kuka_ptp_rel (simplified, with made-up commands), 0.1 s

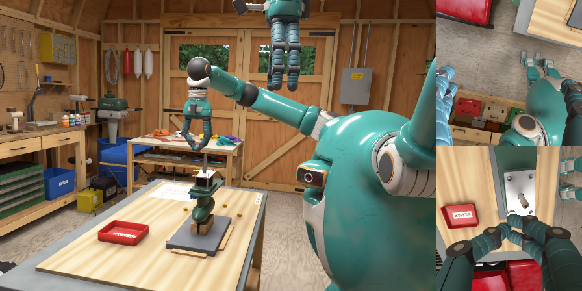R joints 111 51 -69 86 -73 102 76, 479 -105 311, 0 1 -100, -97 23 1, 0, tips 0 -6 144, 12 5 146, -12 4 146. L joints 11 144 30 88 -34 109 -64, 305 316 504, 0 0 -100, 0 -100 0, 126, tips 0 75 145, 12 -74 147, -12 -74 147. Torso joints 475. Base. Camera 384 862 485, 3 -98 -17, -100 -4 5

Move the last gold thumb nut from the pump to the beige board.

R: PTP_REL {A1 -0.01, A2 0.05, A3 -0.64, A4 0.44, A5 0.02, A6 -0.76, A7 6.43}
R: GRIP(17.6)
R: SET_thumb({thumb_x 0.0, thumb_y -4.2, thumb_z 0.1})
R: SET_index({index_x 0.0, index_y 3.4, index_z 0.3})
R: SET_middle({middle_x 0.0, middle_y 4.0, middle_z 0.1})
